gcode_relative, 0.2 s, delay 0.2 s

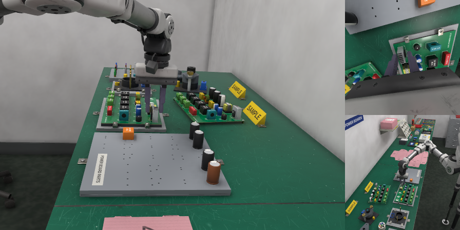R 697 57 44, 0 0 -100, -100 0 0, 26. Base. Camera 620 -818 342, 14 93 -34, 99 -12 7

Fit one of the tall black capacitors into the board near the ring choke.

G91 G1 X16.7 Y-17.9 Z0.9 A0.0 B0.0 C0.0 S34.3
